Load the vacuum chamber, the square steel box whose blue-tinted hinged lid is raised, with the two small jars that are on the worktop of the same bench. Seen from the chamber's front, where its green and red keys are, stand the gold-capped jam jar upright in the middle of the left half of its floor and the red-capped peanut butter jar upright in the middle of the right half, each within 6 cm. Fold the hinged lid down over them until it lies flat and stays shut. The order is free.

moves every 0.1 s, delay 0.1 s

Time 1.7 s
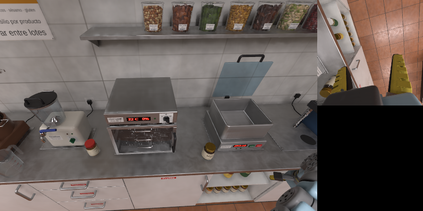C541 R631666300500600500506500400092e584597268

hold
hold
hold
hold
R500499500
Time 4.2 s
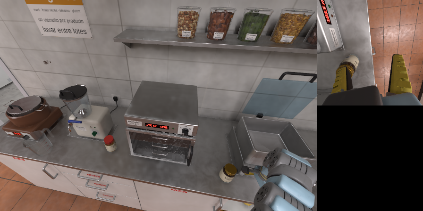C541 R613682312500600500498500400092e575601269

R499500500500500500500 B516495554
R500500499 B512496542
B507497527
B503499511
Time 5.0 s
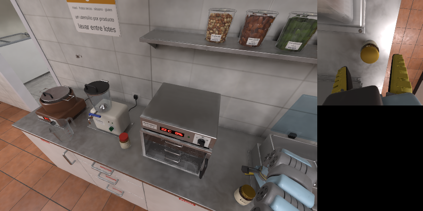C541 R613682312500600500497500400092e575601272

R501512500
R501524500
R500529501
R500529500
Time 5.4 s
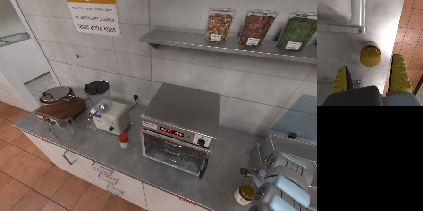C541 R613688312500600500497500400092e575604273

R499529500
R499528500500500499500
R499525499
R499520499500500499460
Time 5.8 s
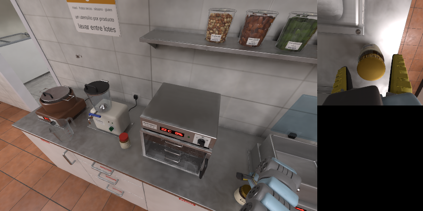C541 R614701312500600500497500400092e576612276

R500512499500500500460
R499505501500500500460
R500502500500500499460
R499502499500500500490
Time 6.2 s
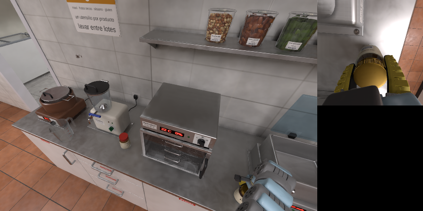C541 R614705312500600500497500400066e575616277

R499502499500500500490
R499502500500500500490
R499502500500500500490
hold
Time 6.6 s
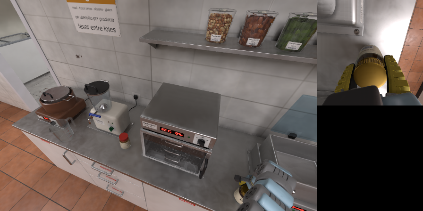C541 R614705312500600500497500400066e575616276

hold
R499489500
R500475500
R505460501500501500500
R507451501500503500500
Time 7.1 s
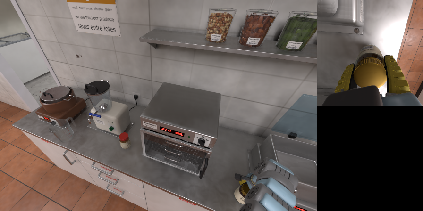C541 R613700312501600500497500400066e575611275

R508449500500504501500
R510450501500504501500
R511450502500503500500
R511449502500503500500
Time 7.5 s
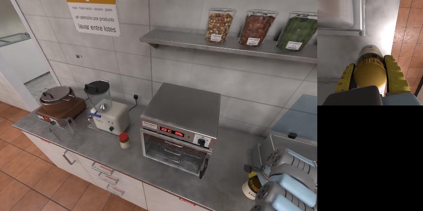C541 R616678312500600500492500400066e576600273

R512450501499504500500
R513450502499504500500
R512452502500504500500
R512453502500503500500
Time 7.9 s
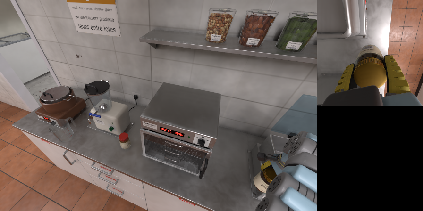C541 R621657313500600500487500401066e579589274

R510460501499502500500
R507469501500502500500
R503483500
R502493500500501500500
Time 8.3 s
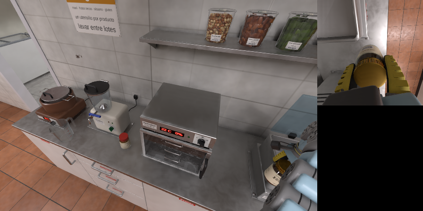C541 R625640313500600500483500401066e582578276

R501497500
hold
hold
hold
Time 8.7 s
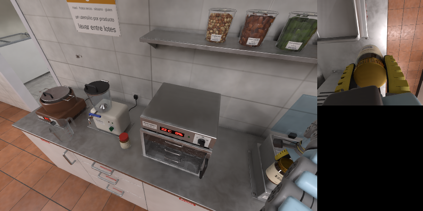C541 R625639313500600500482500402066e582577276

Re500480499
R501498500
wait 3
Re501480499 B504498503
Re501480499 B513494508
Re502480499 B522490513
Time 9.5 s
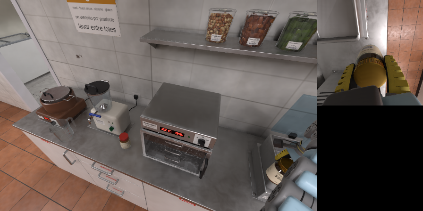C541 R625639313500600500482500402066e582576276

Re502480499 B530486518
B538481524
B544477528
Re501480499 B549474531
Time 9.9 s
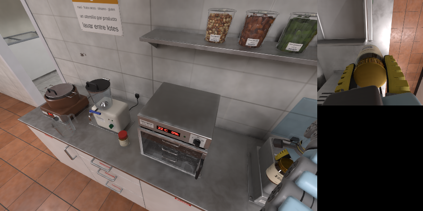C541 R625639313500600500482500402066e582576276

Re501480499 B553471533
B555467535
B555465537
B554464537
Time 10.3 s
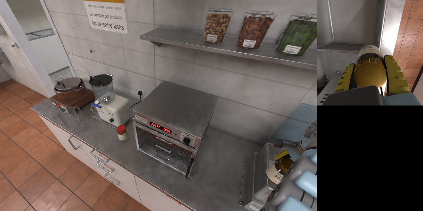C541 R626639313500600500482500402066e582576276

B552463536
B549463534
B544464532
B538467529
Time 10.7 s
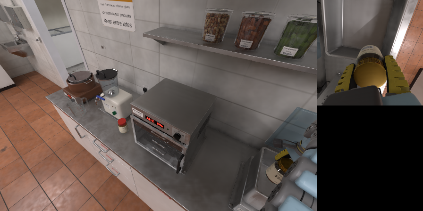C541 R626639313500600500482500402066e582576276

Re500481499 B532471525
Re500481499 B526476520
B519482515
Re500481499 B512488510
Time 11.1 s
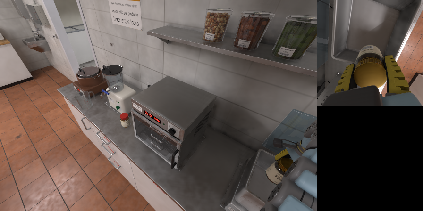C541 R626639313500600500482500402066e582576277

B505494504
hold
hold
hold
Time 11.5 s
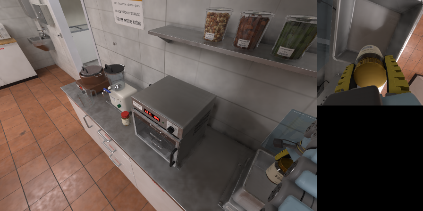C541 R626639313500600500482500402066e582576276

hold
R501511501500504500500
R501524502500507500500
R500536503500510500500e500512502
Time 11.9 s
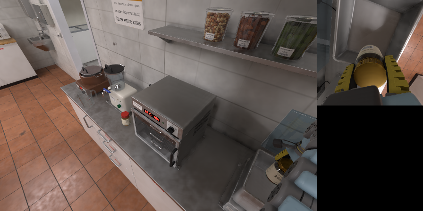C541 R626641313500600500479500402066e582578277

R500543504500513499500
R499546503500510499500
R499545502501506500500
R501539501
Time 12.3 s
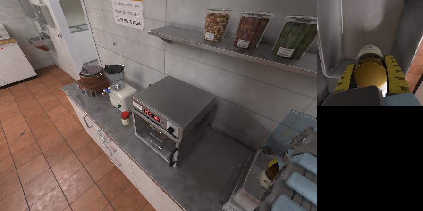C541 R626660314500600500464500407066e582587279

R500532500
R500521501e500509502
R501515500500500499529e502502502
R502507500e501499502
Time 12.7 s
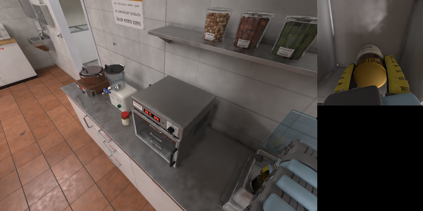C541 R625675314500600500462500407066e582595280

hold
hold
hold
hold
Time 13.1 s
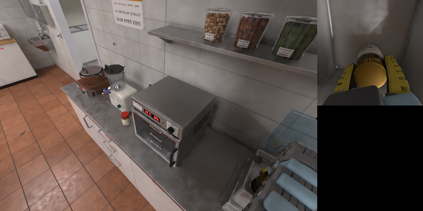C541 R626677314500600500462500407068e582595281

hold
hold
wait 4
R499501501
hold
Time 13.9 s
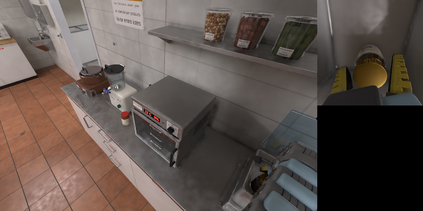C541 R626677314500600500462500407092e582595281

R499500500
hold
hold
R500486500
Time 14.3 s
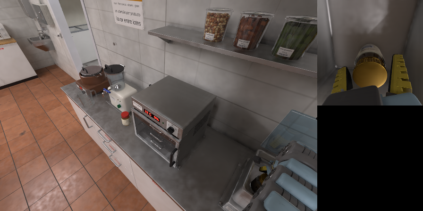C541 R625678315500600500462500407092e582595281

R500472500
R500461501500497500500
R495457504500494501500
R489455511500489501500
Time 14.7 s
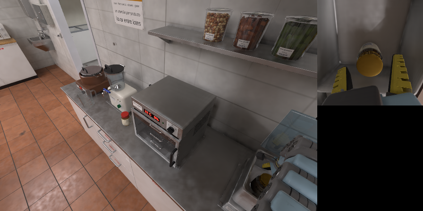C541 R625667315501600500464500407092e582586279

R482459516500484501500
R477463519500482501500
R476464521500482501500
R475464522500482501500
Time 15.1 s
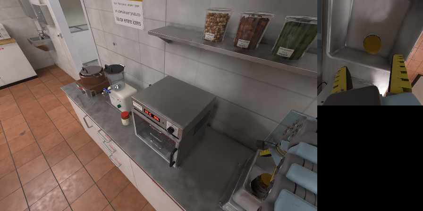C541 R618648321501600500485501401092e578576280

R474465521499483501500
R474466522499483501500
R473466523500482501500
R473468523500482501500
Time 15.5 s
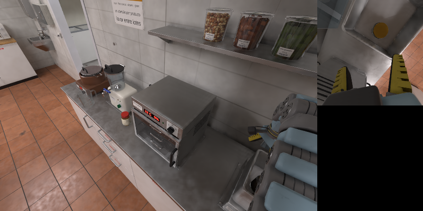C541 R607632330501600500511500401092e572569285

R475470522499483501500
R479475520499486501500
R484482515499489501500
R491490508500494501500
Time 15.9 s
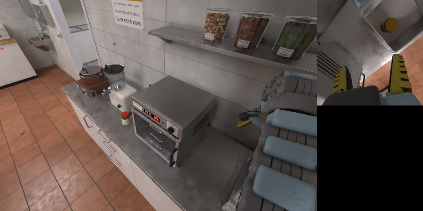C541 R596619340501600501535500406092e566562291

hold
hold
hold
B500501501
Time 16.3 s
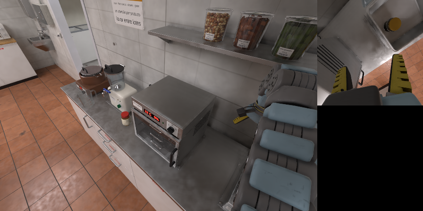C541 R594617342501600501540500408092e565560293

B496505507
B489511519
B482519533
B475527545
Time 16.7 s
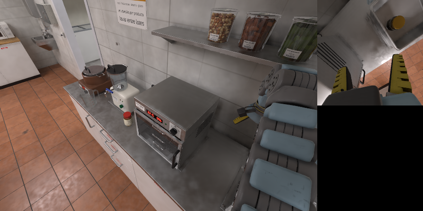C541 R594617341500600501540501408092e565560293

B470535555
R499500501 B467541563
B466546569
B468550572
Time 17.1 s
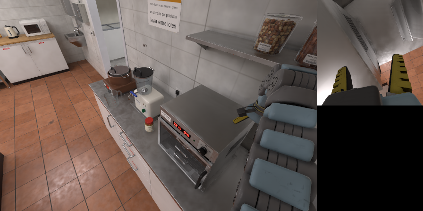C541 R594616342500600501540501408092e565560293

B471552572
B475551570
B479548565
B484543557
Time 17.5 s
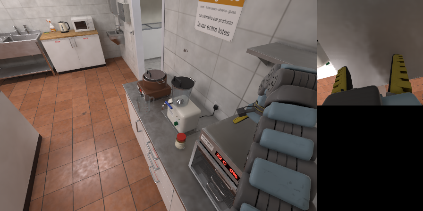C541 R594617342500600500540500408092e565560293

B489536547
B493528536
B496518523
B498507510
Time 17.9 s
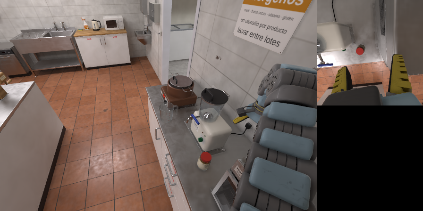C541 R594617342501600500540500408092e565560293

hold
hold
hold
hold
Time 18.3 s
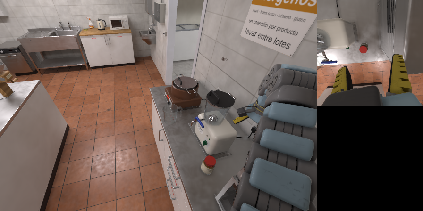C541 R594617342501600500540500408092e565560293

R497512504500495500500
R493525508500490500500
R489536509500487500500
R488542511500484499500
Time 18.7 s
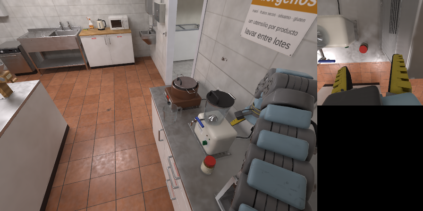C541 R593622343500600500547500412092e564563294

R487546510501482499500
R487547510501482500500
R488548508501482500500
R488547509501482499500
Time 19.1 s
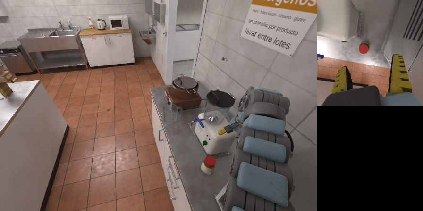C541 R587642347500600499568500427092e561574297

R487547507501482499500
R488547508501482499500
R489547506501482499500
R489545505501483499500
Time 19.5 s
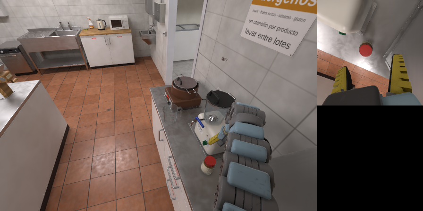C541 R582663351500600500585500448092e558584301

R491537505502486499500
R492528504501489499500
R496516502501493499500
hold
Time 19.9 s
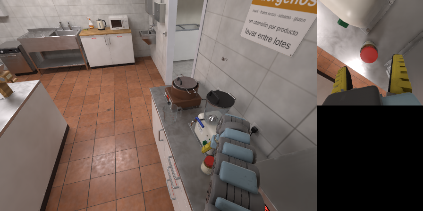C541 R578680353500600500595500468092e556594305

hold
hold
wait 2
R500500500
R501500499
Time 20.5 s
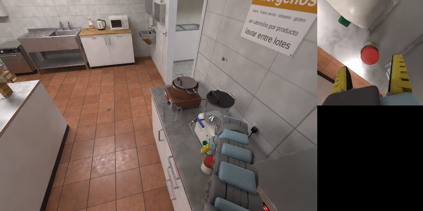C541 R578682353501600501595500470092e555595304

hold
R500500500
hold
hold
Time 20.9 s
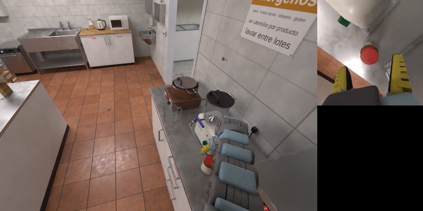C541 R578682353501600501595500470092e555595304

R499512500
R498524500
R497529500
R500528501
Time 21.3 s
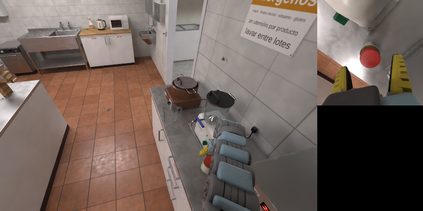C541 R577689352500600500595500470092e555598305

R500527501
R500526500
R500524500
R501519501501500499460
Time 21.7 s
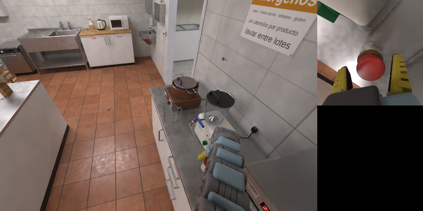C541 R577701352500600500595500470092e555607307

R502511501501500499460
R501504501500500499460
R500501501500500499460
R500500501500500500490
